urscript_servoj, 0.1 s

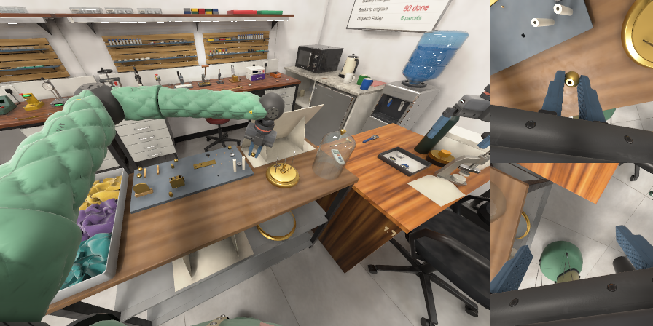R joints 97 85 -80 108 -85 105 -133, 618 -624 322, 1 0 -100, -40 -91 0, 110. L joints 94 26 -94 110 -92 100 -107, 680 2 185, 4 24 -97, -19 -95 -24, 18. Torso joints 686. Base. Head 4 41. Camera 146 0 603, 75 5 -66, 7 -100 0
servoj([1.6881, 1.4864, -1.4008, 1.8863, -1.4796, 1.8291, -2.3137]) # right
rq_move(0) # right
servoj([1.6460, 0.4578, -1.6428, 1.9244, -1.5975, 1.7438, -1.8736]) # left
rq_move(212) # left
set_torso([0.686])
set_base([0.000, 0.000, 0.0000])
set_head([0.0681, 0.7152])

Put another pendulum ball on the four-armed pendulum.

servoj([1.6889, 1.4861, -1.4000, 1.8866, -1.4788, 1.8300, -2.3129]) # right
servoj([1.6557, 0.3635, -1.6295, 1.8433, -1.5894, 1.7461, -1.8868]) # left
rq_move(229) # left
set_base([0.000, 0.000, -0.0003])
